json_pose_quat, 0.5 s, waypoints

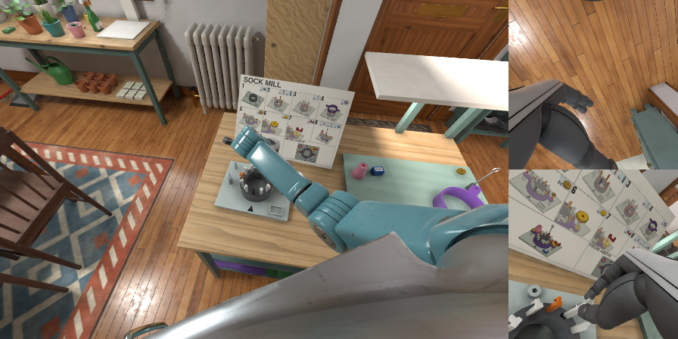R 521 -240 902, 0 -3 -100, 46 -89 3, 1, tips 15 35 124, 16 57 125, 6 45 63. L -258 381 718, -95 20 -25, -27 -9 96, 96, tips 15 12 123, 21 -106 124, 4 -106 125. Base. Head -21 54. Camera 96 -26 1505, 55 -21 -81, -36 -93 0
{"right": {"position": [0.521, -0.240, 0.902], "rotation": [0.014, 0.971, 0.237, -0.003], "gripper": 0.001, "thumb": [0.015, 0.035, 0.124], "index": [0.016, 0.057, 0.125], "middle": [0.006, 0.045, 0.063]}, "left": {"position": [-0.258, 0.381, 0.718], "rotation": [0.350, 0.539, -0.576, -0.505], "gripper": 0.096, "thumb": [0.015, 0.012, 0.123], "index": [0.021, -0.106, 0.124], "middle": [0.004, -0.106, 0.125]}, "base": [0.000, 0.000, 0.000], "head": [-0.364, 0.942]}

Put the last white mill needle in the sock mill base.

{"right": {"position": [0.521, -0.238, 0.902], "rotation": [0.026, 0.969, 0.244, -0.006], "gripper": 0.000, "thumb": [0.017, 0.047, 0.120], "index": [0.018, 0.045, 0.121]}}
